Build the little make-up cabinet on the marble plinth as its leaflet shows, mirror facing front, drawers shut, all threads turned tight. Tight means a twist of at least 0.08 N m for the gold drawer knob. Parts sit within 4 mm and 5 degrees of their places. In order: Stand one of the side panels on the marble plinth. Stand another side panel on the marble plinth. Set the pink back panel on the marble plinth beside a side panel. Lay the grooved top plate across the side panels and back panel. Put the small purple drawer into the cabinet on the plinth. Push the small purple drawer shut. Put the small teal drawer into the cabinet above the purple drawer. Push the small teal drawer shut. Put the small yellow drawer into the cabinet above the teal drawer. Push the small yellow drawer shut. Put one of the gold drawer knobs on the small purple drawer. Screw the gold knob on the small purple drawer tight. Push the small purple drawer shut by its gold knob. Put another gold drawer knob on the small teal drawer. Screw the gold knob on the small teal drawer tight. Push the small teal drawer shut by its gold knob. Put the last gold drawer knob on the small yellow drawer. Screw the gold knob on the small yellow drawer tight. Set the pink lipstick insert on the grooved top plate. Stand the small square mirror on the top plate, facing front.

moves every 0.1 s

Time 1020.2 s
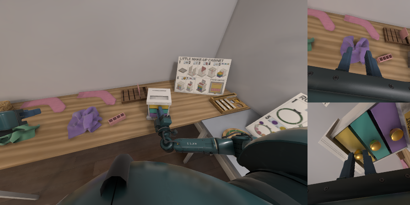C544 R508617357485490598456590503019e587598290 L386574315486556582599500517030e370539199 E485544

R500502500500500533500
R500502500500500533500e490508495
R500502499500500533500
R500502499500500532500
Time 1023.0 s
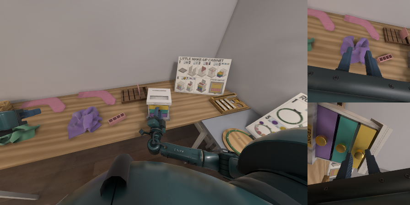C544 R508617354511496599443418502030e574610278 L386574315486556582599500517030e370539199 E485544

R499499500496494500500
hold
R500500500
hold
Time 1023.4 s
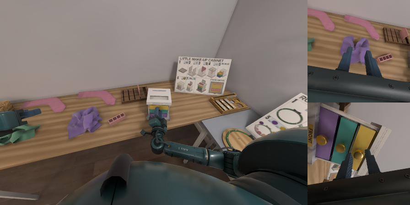C544 R508617354505499600443418502030e577608279 L386575315486556582599500517030e370539199 E485544

R500500500500500498500
R500500501499500489500
R500501501499500476500
R500500501498501462500
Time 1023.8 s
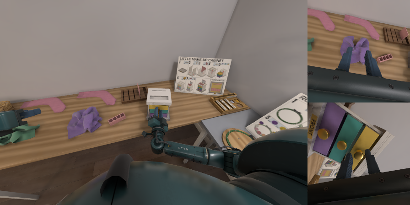C544 R508617354506499600425434504030e577608280 L386575315486556582599500517030e370539199 E485544

R500500500497501451500e501494513
R500500500497500446500
R500500500497500444500
R500500500496500444500e501492514
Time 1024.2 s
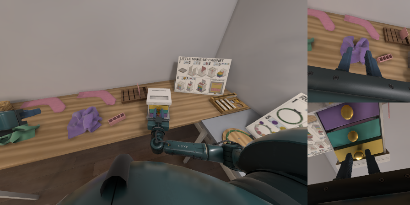C544 R508617354506499600400508506030e578605285 L386574315486556582599500517030e370539199 E485544

R500500500496500445500
R500500501496500445500
R500500500497500444500e499491514
R499500500497500444500
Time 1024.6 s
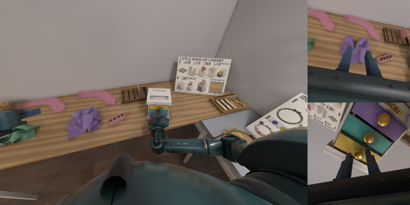C544 R508617354505499600438578504030e579602291 L386574315486556582599500517030e370539199 E485544

R500500500497500445500
R500500500496501445500e498490514
R500500500496501445500
R500500500497500444500
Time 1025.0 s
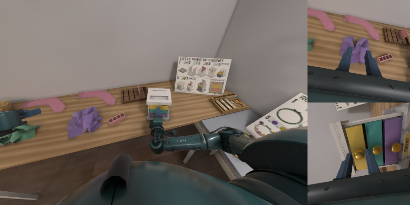C544 R508617354506499600515599500030e578598297 L386575315486556582599500517030e370539199 E485544

R500500500497500445500e497489515
R500500500496500445500
R499500500496500445500
R500500500496500445500e495487514
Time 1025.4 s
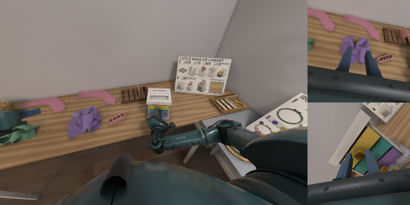C544 R508617354506499600582557496030e576593303 L386574315486556582599500517030e370539199 E485544

R500500500497500447500
R500500500497500455500
R500500500498500468500
R499500500499500483500
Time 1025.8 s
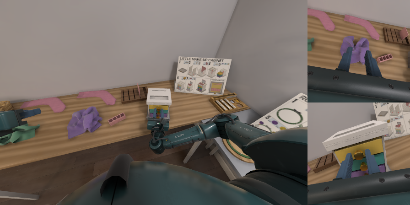C544 R508617354506499600600502494030e574589307 L386574315486556582599500517030e370539199 E485544

hold
R500500500
hold
hold
R500500501500499500500
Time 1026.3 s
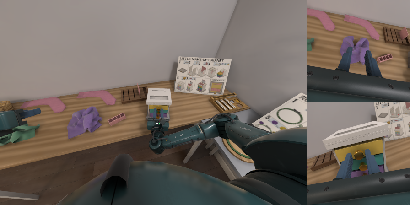C544 R508617355506499600600500494030e574588308 L386574315486556582599500517030e370539199 E485544

R500500502500499500485
R500500502
hold
hold
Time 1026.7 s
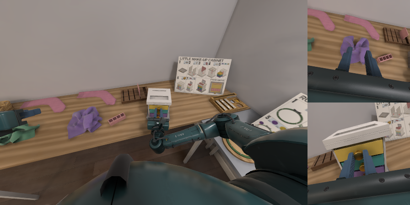C544 R508617355505499600600500495020e575588308 L386574315486556582599500517030e370539199 E485544

R500500500500500502500
R500500500501500511493
R500500500501500524504
R500500500502500538500e504507492
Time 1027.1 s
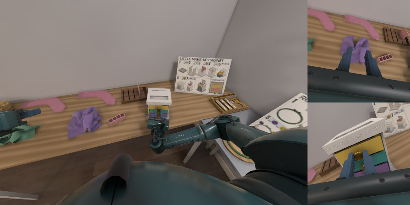C544 R508617355505499600597525495020e575589306 L386574315486556582599500517030e370539199 E485544

R500500500503500549500
R500500500503500554500
R501500500503500556500e505512487
R501500500503500556500
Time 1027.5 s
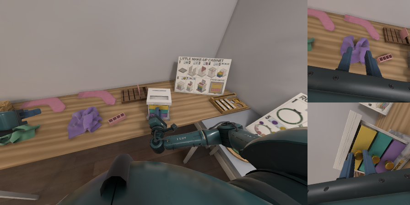C544 R508617355505499600550587499020e577594301 L386574315486556582599500517030e370539199 E485544

R500500500503500556500
R500500500503501555500e501510487
R500500500503501555500
R500500500503500555500
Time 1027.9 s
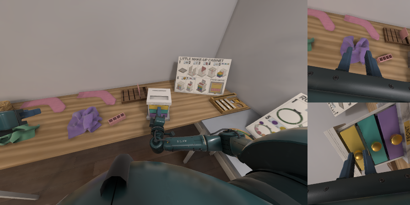C544 R508617355506499600471596503020e578599295 L386574315486556582599500517030e370539199 E485544

R500500500503500555500e502509487
R500500500503499556500
R500500500503499555500
R500500499503500555500e500508488
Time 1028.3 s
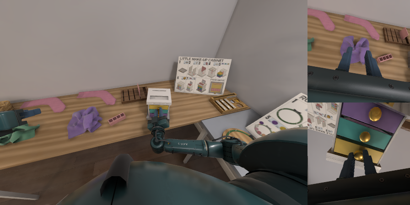C544 R508617355505499600411544505020e578603289 L386574315486556582599500517030e370539199 E485544

R500500499503500555500
R500500500503500555500
R500500500503500556500e499507488
R500500499504500556500
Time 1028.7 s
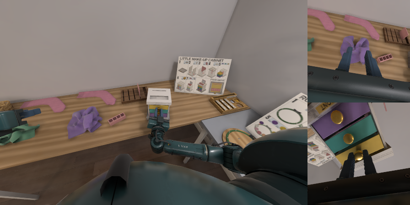C544 R508617355506499600407465505020e578606284 L386574315486556582599500517030e370539199 E485544

R500500500504500554500
R500500500503500544500e498505491
R500499500502500532510
R500499500501500518509
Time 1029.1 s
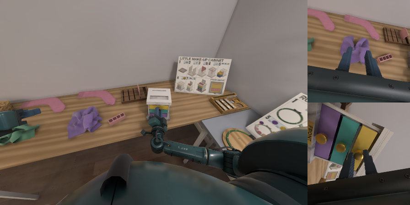C544 R508616355506499600441419503026e577608280 L386574315486556582599500517030e370539199 E485544

hold
R500501499
R500501500500500498500
R500501500499500488500
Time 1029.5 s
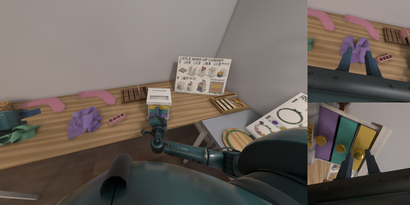C544 R508617355506499600441419503029e577609279 L386574315486556582599500517030e370539199 E485544

R500500500498500476500
R500500500498500461500e502494510
R500499500497500450500
R500500500497500446500
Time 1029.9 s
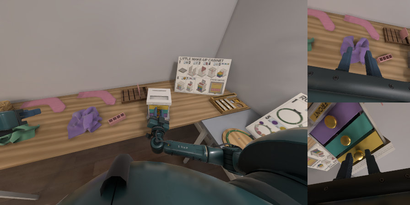C544 R508617355506499600406467505029e578607283 L386574315486556582599500517030e370539199 E485544

R500500500497500445500e502492514
R500500501497500444500
R500500501496500445500
R500501500496500445500e501491514
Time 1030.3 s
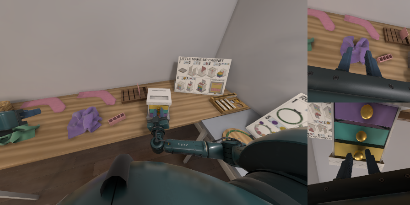C544 R508617355505500600412547505029e578604288 L386575315486556582599500517030e370539199 E485544

R500500500497500445500
R500500500497500445500
R500500500497500444500e499491514
R500499500497500445500
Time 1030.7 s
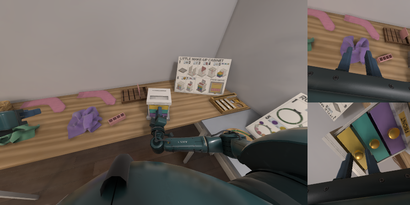C544 R508617355505499600474596502029e579600294 L386574315486556582599500517030e370539199 E485544

R500500500497500444500
R500500500497500444500e497489515
R500500500497500444500
R500500501497500445500
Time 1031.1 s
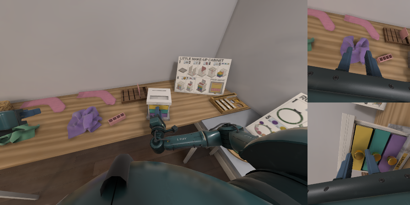C544 R508617355505499600553585498029e578595300 L386574315486556582599500517030e370539199 E485544

R499500500497500445500e495488514
R500500500497500445500
R500500500497500447500
R500501500497500456500
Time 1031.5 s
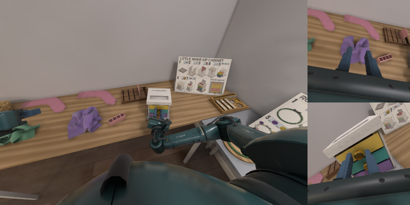C544 R508617355505499600597522496029e576590305 L386574315486556582599500517030e370539199 E485544

R499500500498500467500e495491510
R500500500499500482500
hold
R500500500
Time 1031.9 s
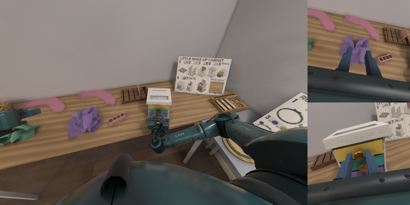C544 R508617355505499600600500495029e575588308 L386574315486556582599500517030e370539199 E485544

hold
R499500500500500501486
hold
R500500501500500502500
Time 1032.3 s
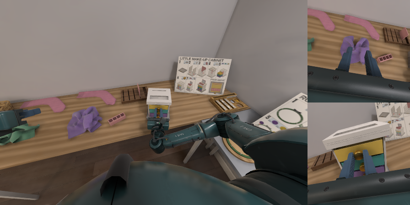C544 R508617355505499600600501495020e574588308 L386574315486556582599500517030e370539199 E485544

R500500501501500511500
R501500501502500524500
R501500500502500539493
R501500500502500549504e505510488
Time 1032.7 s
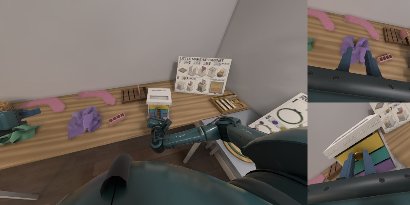C544 R508617355505499600590543496020e576590305 L386574315486556582599500517030e370539199 E485544

R500500500503500554500
R500500500503500555500
R500500499503500555500e503511487
R500500499503500555500
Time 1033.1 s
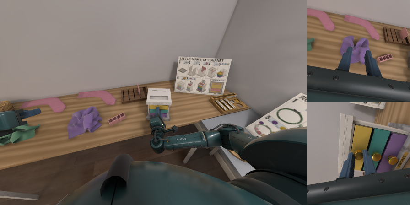C544 R508617355505499600532595500020e578595300 L386575315486556582599500517030e370539199 E485544

R500500500503500556500
R500500500503500556500e501510487
R500500500503500555500
R500500500502500555500
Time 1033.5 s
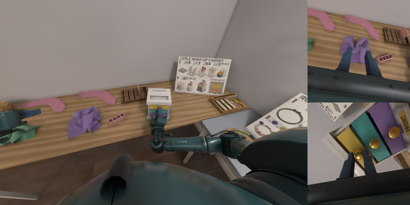C544 R508617355505499600453588504020e578600294 L386575315486556582599500517030e370539199 E485544

R500500500503500556500e501509487
R500500500503500556500
R500500500503500555500
R500500499503500555500e500508488
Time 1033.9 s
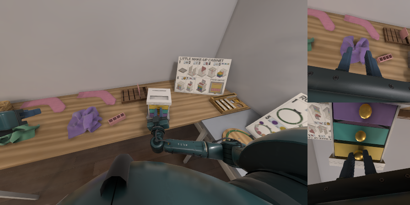C544 R508617355506499600404526506020e578604287 L386574315486556582599500517030e370539199 E485544

R500500499503500555500
R500500500503500556500
R500500500503500555500e498506488
R500500500503500554500
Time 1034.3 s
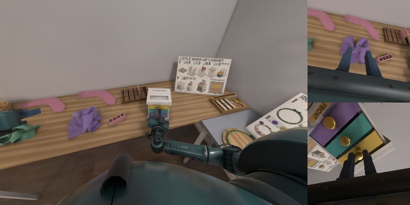C544 R508617355506499600415447505020e577607282 L386574315486556582599500517030e370539199 E485544

R500500500503500545500
R500500500502500533510
R500500500501500518509e500501498
hold
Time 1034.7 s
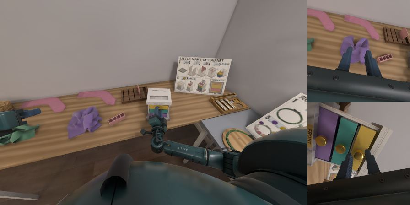C544 R508617355506499600443418503029e577609279 L386574315486556582599500517030e370539199 E485544

hold
R500500500500500498500
R500500500500500488500
R500500500499500476500
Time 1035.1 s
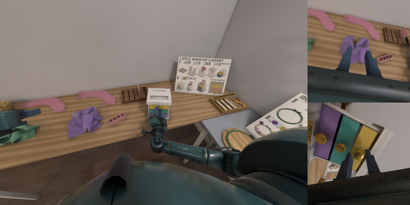C544 R508617355506499600434425503029e577608280 L386574315486556582599500517030e370539199 E485544

R500500500498500462500
R500500500497500450500e503493513
R500500500496500446500
R500500500496500445500
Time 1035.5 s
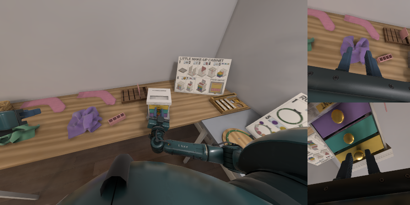C544 R508617355505500600401487505029e578606284 L386574315486556582599500517030e370539199 E485544

R500500500497500445500e501492514
R500500500497500445500
R500500500497500444500
R500500500497500445500e500491514
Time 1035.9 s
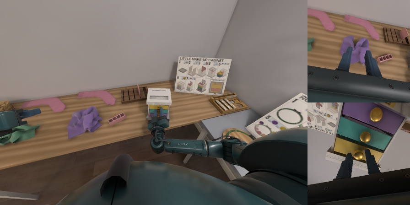C544 R508617355505499600423564505029e579603289 L386574315486556582599500517030e370539199 E485544

R500500500497500445500
R500500501497500444500
R500500500497500444500e498490514
R500500500497500445500
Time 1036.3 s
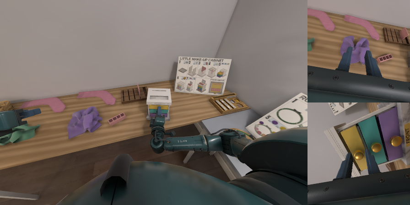C544 R508617355505499600494600502029e578599295 L386574315486556582599500517030e370539199 E485544

R500500500497500445500
R500500500497500444500e497489515
R499500500497500445500
R499500500497500445500
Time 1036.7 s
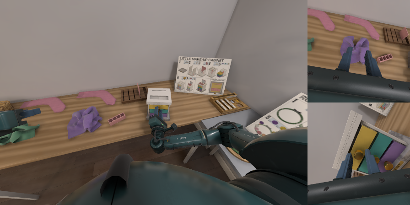C544 R508617355505499600569573498029e577594301 L386574315486556582599500517030e370539199 E485544

R500500500497500444500e495487514
R500500500497500446500
R500500501497500456500
R500500500498500468500
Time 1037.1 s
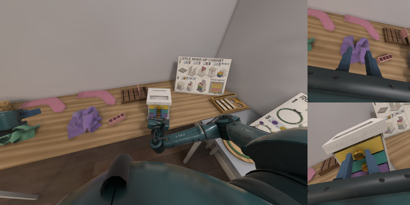C544 R508617355505499600599510495029e576589306 L386574315486556582599500517030e370539199 E485544

R500500500499500483500
R500500500500500494500
hold
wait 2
R499500501500500500486
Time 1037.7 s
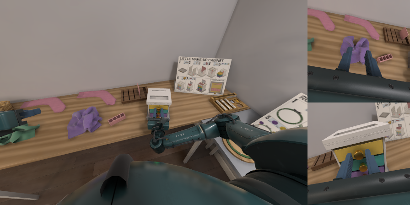C544 R508617355505499600600500495029e575588307 L386574315486556582599500517030e370539199 E485544

hold
R500500501
hold
R500500500500500502500
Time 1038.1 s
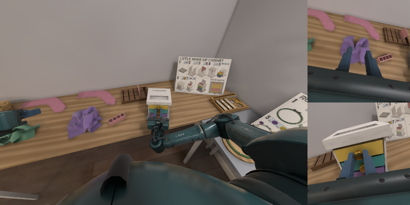C544 R508617356505499600600500495020e575588307 L386574315486556582599500517030e370539199 E485544

R500500500500500512493
R500500500501500524504e502504496
R500500500502500539500
R500500500503500549500
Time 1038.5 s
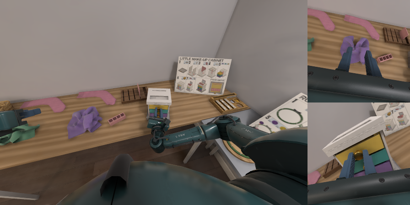C544 R508617356504499600594534496020e576590305 L386574315486556582599500517030e370539199 E485544

R501500500503500554500e504512487
R501500500503501555500
R500500500502500555500
R500500500502500556500e503511487
